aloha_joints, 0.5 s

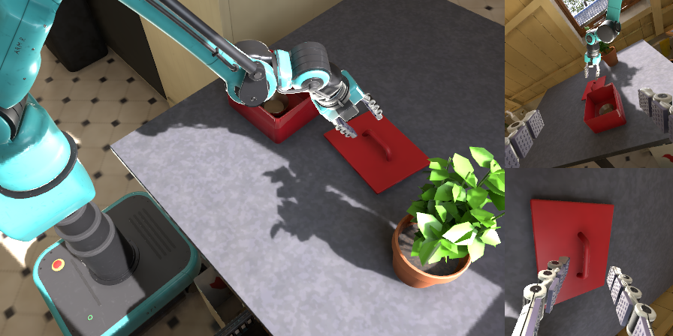R joints 35 44 141 12 57 72, 617 -542 113, 54 -18 -82, 76 -31 57, 53. L joints 17 15 142 78 96 69, 455 46 354, 19 -96 -21, -94 -11 -33, 116. Torso joints 266. Camera 85 -846 783, 34 46 -82, 75 -66 -6
[0.295, 0.261, 2.481, 1.363, 1.672, 1.204, 1.00, 0.618, 0.763, 2.467, 0.202, 0.996, 1.263, 0.46, 0.266]

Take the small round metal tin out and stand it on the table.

[0.294, 0.261, 2.480, 1.362, 1.671, 1.204, 1.00, 0.547, 0.567, 2.421, 0.147, 1.050, 1.738, 0.56, 0.266]
